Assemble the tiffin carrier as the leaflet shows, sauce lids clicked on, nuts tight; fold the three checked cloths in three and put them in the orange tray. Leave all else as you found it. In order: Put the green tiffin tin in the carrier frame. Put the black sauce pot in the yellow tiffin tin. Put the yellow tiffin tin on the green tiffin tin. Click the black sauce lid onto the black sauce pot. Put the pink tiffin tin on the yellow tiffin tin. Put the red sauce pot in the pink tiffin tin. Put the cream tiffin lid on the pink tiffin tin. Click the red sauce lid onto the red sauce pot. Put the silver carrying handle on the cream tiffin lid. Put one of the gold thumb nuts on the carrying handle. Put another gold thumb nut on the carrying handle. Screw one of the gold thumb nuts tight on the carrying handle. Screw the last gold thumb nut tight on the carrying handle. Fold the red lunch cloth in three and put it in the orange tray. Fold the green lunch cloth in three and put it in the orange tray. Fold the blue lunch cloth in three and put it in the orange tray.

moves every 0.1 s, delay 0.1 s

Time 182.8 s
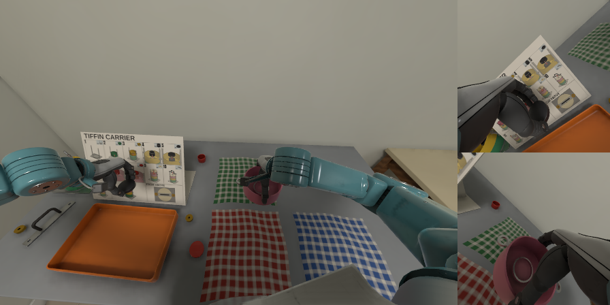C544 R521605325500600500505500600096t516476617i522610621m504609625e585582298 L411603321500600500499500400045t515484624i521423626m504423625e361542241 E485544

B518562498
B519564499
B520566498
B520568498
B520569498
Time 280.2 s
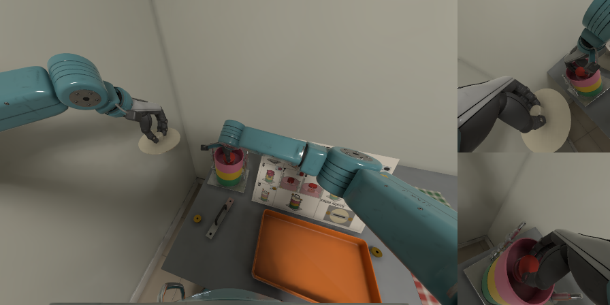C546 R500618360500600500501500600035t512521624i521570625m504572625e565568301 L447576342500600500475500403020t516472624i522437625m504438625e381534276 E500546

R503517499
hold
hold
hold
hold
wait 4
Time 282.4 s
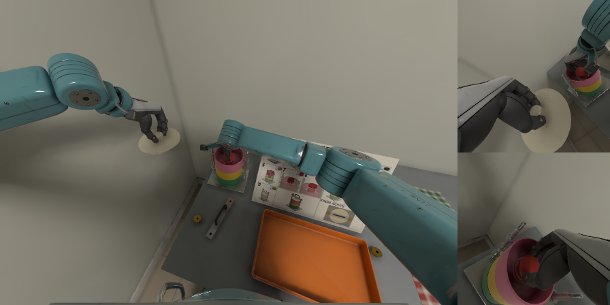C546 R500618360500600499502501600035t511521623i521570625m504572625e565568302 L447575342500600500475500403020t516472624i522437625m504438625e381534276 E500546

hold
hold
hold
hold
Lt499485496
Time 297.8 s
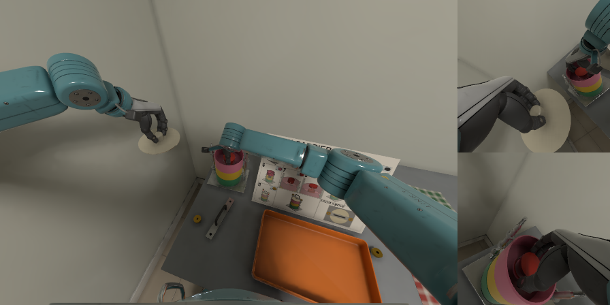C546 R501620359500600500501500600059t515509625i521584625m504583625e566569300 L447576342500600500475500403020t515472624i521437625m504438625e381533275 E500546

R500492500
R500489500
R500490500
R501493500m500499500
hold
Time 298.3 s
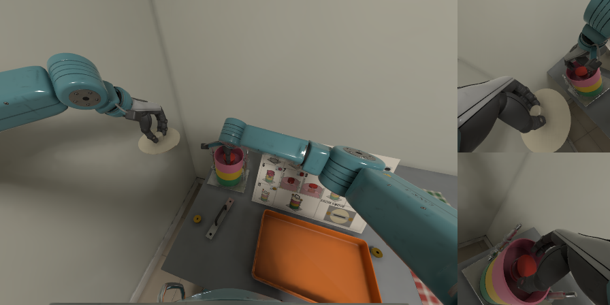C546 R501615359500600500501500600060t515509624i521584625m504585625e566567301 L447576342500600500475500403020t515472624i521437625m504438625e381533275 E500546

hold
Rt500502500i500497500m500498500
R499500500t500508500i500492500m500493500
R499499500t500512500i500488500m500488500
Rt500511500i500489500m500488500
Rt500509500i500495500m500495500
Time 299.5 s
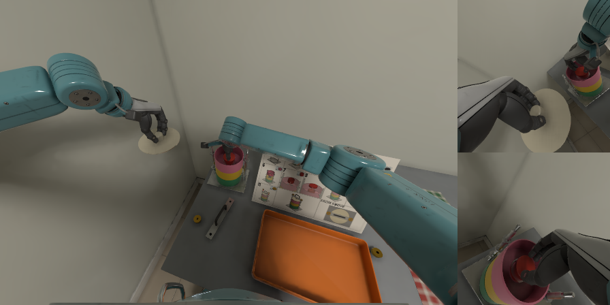C546 R501615359500600500501500600030t516524624i521568625m504570625e566567301 L447576342500600500475500403020t515472624i521437625m504438625e381533275 E500546

Rt499505500m500495500
Rt499505500i500495500m500495500
Rt500505500i500495500m500495500
Rt500504500i500495500m500495500
Rt500505500i500495500m500495500
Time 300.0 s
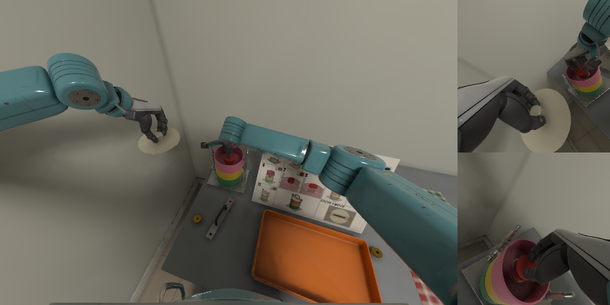C546 R501615359500600500501500600017t515530624i521562625m504562625e566567301 L447576342500600500475500403020t515472624i521437625m504438625e381533275 E500546

Rt500505500i500495500m500495500
Rt500505500i500495500m500495500
Rt500505500i500494500m500495500 Lm500506498
Rt500505500i500495500m500495500
Rt500505500m500495500
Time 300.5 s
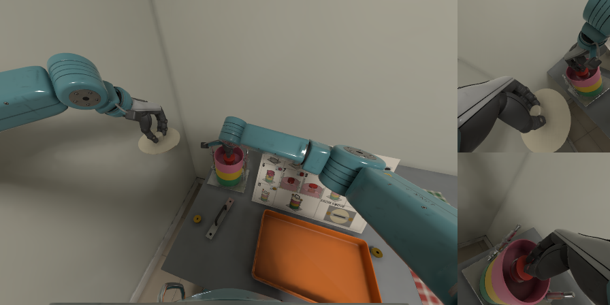C546 R501615359500600500501500600002t515537625i521554626m504555625e566567301 L447576342500600500475500403020t515472624i521437625m504437625e381533275 E500546

Rm500499500
Rt501510496i499492497m500496498
Rt502520492i499486494m500493497
Rt503525489i498482492m501491496
Rt502516494i498488495m501496498
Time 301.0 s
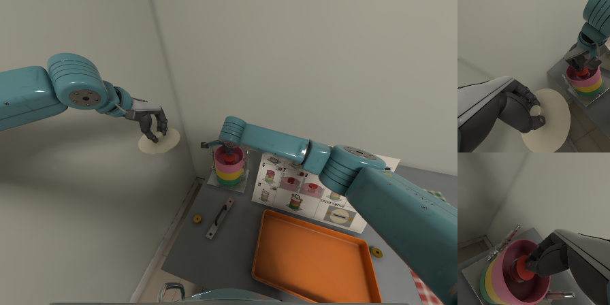C546 R501615359500600500501500600000t515543624i521551626m504549624e566567301 L447576342500600500475500403020t515472624i521437625m503437625e381533275 E500546

R500501500t501505498i498495498m500500499
R500502500t500499499i499499499m499501500
R500503500i501498499
R500504500
R500504500
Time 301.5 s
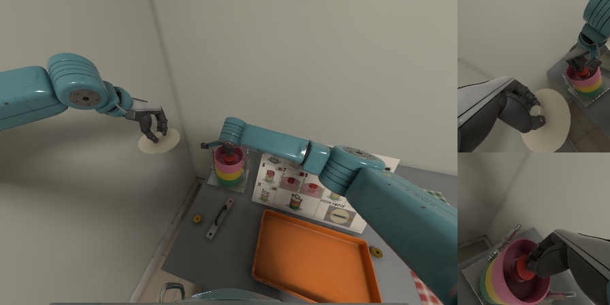C546 R501616359500600500501500600000t515542623i522551626m504549624e566567301 L447576342500600500475500403020t515472624i521437625m503437625e381533275 E500546

R500503500
R500504500
hold
R501505499
R501506499t501512496i499493497m501497499
R501507499t503523490i498485493m501493497
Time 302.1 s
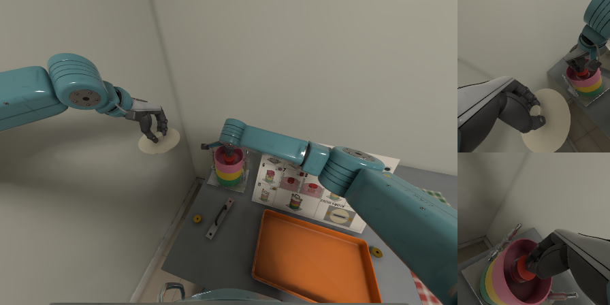C546 R501616360500600501501499600000t514541623i522550625m504549624e566567301 L447576342500600500475500403020t515472624i521437625m503437625e381534275 E500546

R501508499499500500500t504528486i497481490m501491495
R501509499
hold
R501510499t505527487i498481491
R500511498
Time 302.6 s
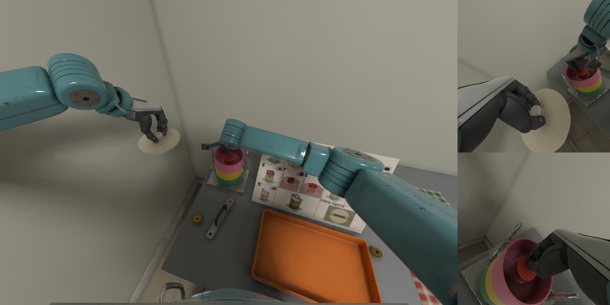C546 R501616360499600501501499600000t514544622i521549624m505548624e566568301 L447576342500600500475500403020t515472624i521437625m503437625e381534275 E500546

R500512498
R501513498
hold
R501514498
R501515498
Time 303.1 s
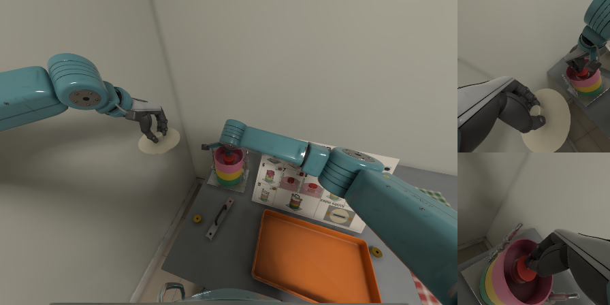C546 R501617360499600502501498600000t514545623i522548625m505548624e566568301 L447575342500600500475500403020t515472624i521437625m503437625e381534276 E500546

R501516498
R501517498
R500501501500500500500
hold
hold
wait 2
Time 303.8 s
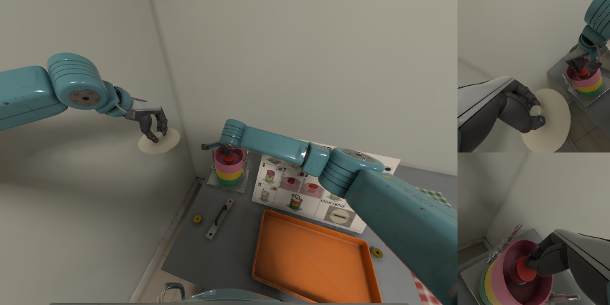C546 R501616360499600502501498600000t514546623i522548625m505549624e567568301 L447575341500600500475500403020t515472624i521437625m503437625e381533275 E500546

hold
hold
Rt504518492i497487494m499494497
Rt502510495i499493496m499497498
Rt501502498i498498499m499500500
Rt500497500i498503501m499502501
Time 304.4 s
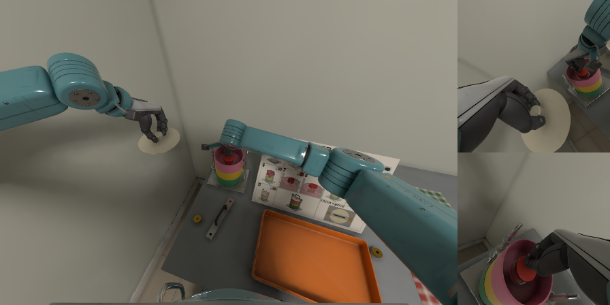C546 R501616360499600502501498600000t514546622i524547624m504549624e566568301 L447575342500600500475500403020t515472624i521437625m503437625e381533275 E500546

R500500500
R501495500t500499500
R501487500499499500500
R500476500 L500500500
R500469497499498499500
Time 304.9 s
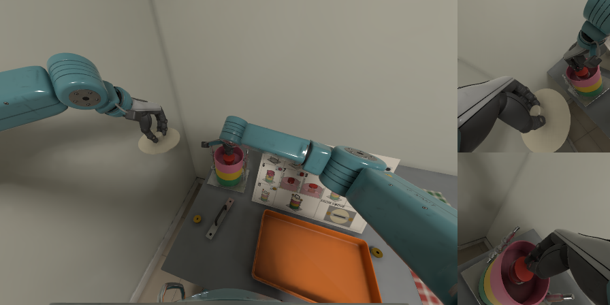C546 R501611360499600501500499600000t513544622i523550625m503550625e567566301 L447576341500600500475500403020t515472624i521437625m503437625e381533275 E500546

R500468489499495499500
R499472480499492499500t501499500i501500500
R499483470499489499500t500492501i501507501m500507501e517493500
R498494463499487500500t500480502i502518502m500519502e520499497
R497505459499486500500t500474501i500524501m500527501e519506495
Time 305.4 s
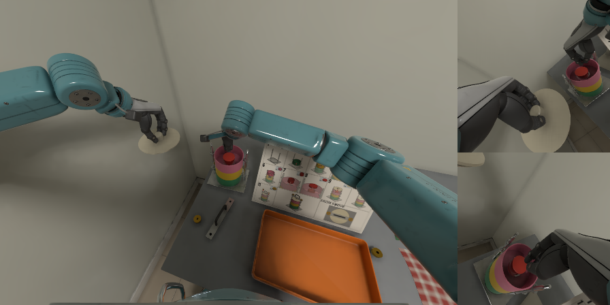C546 R500600350500600500487500599000t513540623i524553626m503554626e572562302 L447576342500600500475500403020t515472624i521437625m503437625e381533275 E500546

R496511460499485500500t501479501i499520500m501519500
R496513468500485500500t501489500i498512499m501510499
R496513477500485500500
R496514481499484500500i499502499
R496516482499484500500i499501499
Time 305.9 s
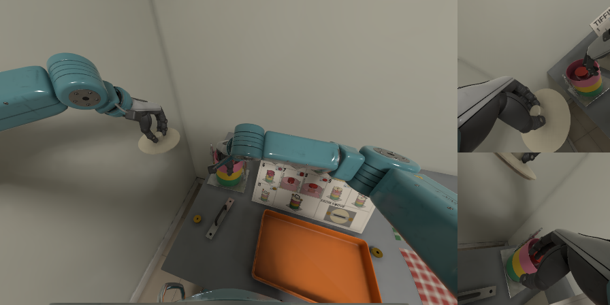C546 R498605333500600500461500592045t514516624i523577626m504577626e580566299 L447575342500600500475500403020t515472624i521437625m503437625e381533275 E500546

R496518482500484500500t501501500i499500499m500500499
R496519481500484500500 L501500500
R495519480499484501500 L506501502500501500500
R496520480499484500500 L513502504500502500500t501485496m501507497
R497519483500485500500 L521503506500503500500
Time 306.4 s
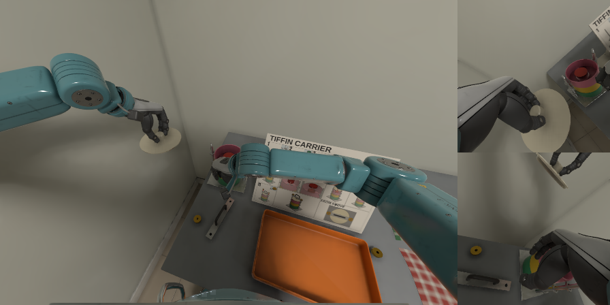C546 R496616322500600500433501574044t515517624i521577625m504577625e585571296 L450576342500600500473500404020t515472624i521437625m503437625e383534277 E500546

R496517484500485500500e506502496 L528504508500504500500
R496519484500485501500e504503497 L534505511500505500500
R497523485500487500500 L537506512500506500500
R498528486499489500500 L539507512500506500500
R497528488499491500500 L539506512501506500500
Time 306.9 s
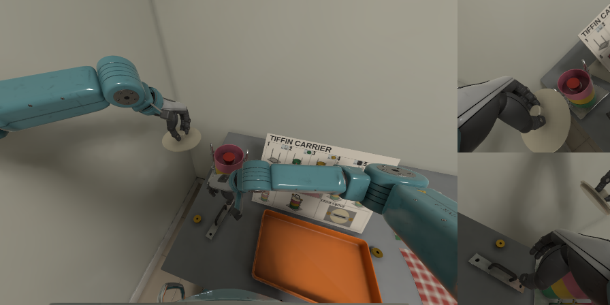C546 R494626315500600500418500557044t515517624i521577625m504577625e587573294 L465578347500600499466499406020t515472624i521437625m504437625e392534286 E500546

R498524491500493500500 L539506511501506500500e529500520
R499516494500495500500 L539505511500506499500e531499519
R500508497 L539506512500507499500e531501517
L538509512500508500500
L536513512500506500500
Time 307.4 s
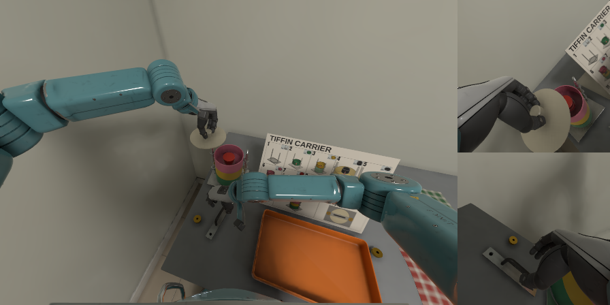C546 R494635311501600499413501549044t515517624i521577625m504577625e587577292 L488583354500600499453499412020t515472624i521437625m504437625e411535299 E500546

L533519511500503500500
L526522509500502500500
L520522507500502500500
L514517506
L509512504500501499500
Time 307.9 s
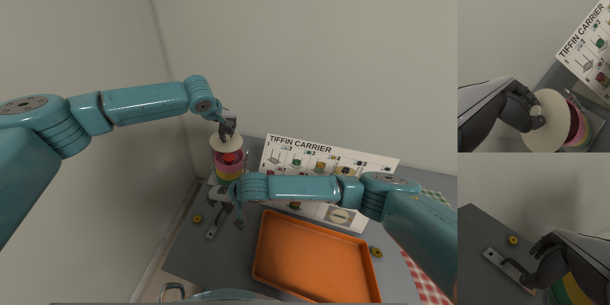C546 R494635311501600499413501549044t515517624i521577625m504577625e587577292 L500592359499600498449498414020t515472624i521437625m504437625e423540303 E500546

L504506502
hold
hold
R500501500 L500504500
L500509501
L500515501
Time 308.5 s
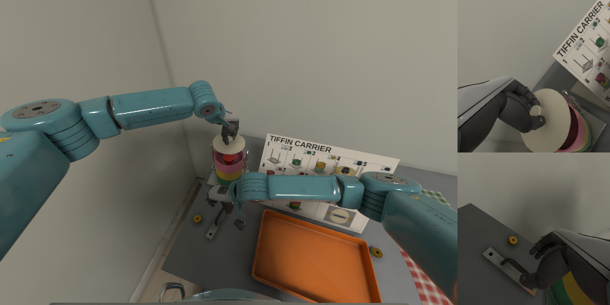C546 R494635311501600499413501549044t515517624i521577625m504577625e587577292 L502596360500600499449499414020t515472624i521437625m504437625e426544304 E500546

L500519501
L500522500e502508500
L500521500
L500517500
L500512500
